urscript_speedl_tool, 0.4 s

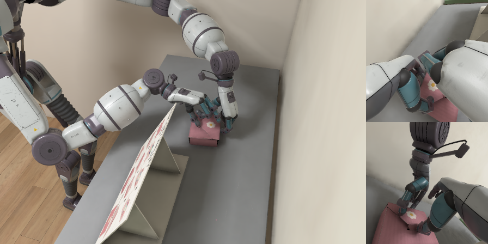R 80 791 827, 49 82 -31, 69 -58 -43, 58, tips 22 4 153, 21 112 154, 8 54 93. L 119 839 861, -32 93 14, -56 -31 77, 40, tips 22 -16 145, 22 -99 146, 8 -55 93. Base. Camera 886, -1 69 72, 100 2 0

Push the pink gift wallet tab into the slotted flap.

speedl(in_tool([-0.030, -0.076, -0.029, 0.16, 0.20, -0.32]), a=5) # right
rq_move(129) # right
set_thumb([-0.004, -0.003, 0.000]) # right
set_index([0.000, 0.000, 0.000]) # right
set_middle([0.000, 0.000, 0.000]) # right
speedl(in_tool([0.000, 0.000, 0.000, 0.00, 0.00, 0.00]), a=5) # left
rq_move(173) # left
set_thumb([0.000, 0.000, 0.000]) # left
set_index([0.000, 0.000, 0.000]) # left
set_middle([0.000, 0.000, 0.000]) # left
set_base([0.000, 0.000, 0.000])
